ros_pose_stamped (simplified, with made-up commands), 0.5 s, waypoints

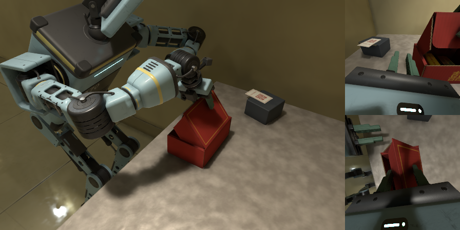R 573 35 162, 17 42 -89, 98 -6 16, 53. L 532 175 101, 99 -8 -9, -10 -97 -21, 20. Base. Camera 873 -723 727, -39 69 -61, 87 49 0
right_pose: {position: {x: 0.5730, y: 0.0348, z: 0.1621}, orientation: {x: -0.697, y: -0.678, z: -0.215, w: 0.092}}
right_gripper: {position: 0.0529}
left_pose: {position: {x: 0.5322, y: 0.1750, z: 0.1007}, orientation: {x: -0.729, y: 0.107, z: -0.675, w: 0.043}}
left_gripper: {position: 0.0201}
base: {forward: 0.0000, left: 0.0000, turn_left: 0.000}

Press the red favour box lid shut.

right_pose: {position: {x: 0.5484, y: 0.0356, z: 0.1242}, orientation: {x: -0.658, y: -0.686, z: -0.309, w: -0.021}}
right_gripper: {position: 0.0590}
left_pose: {position: {x: 0.5950, y: 0.2552, z: 0.0777}, orientation: {x: -0.657, y: 0.387, z: -0.601, w: 0.238}}
left_gripper: {position: 0.0294}
base: {forward: -0.0001, left: 0.0000, turn_left: 0.000}
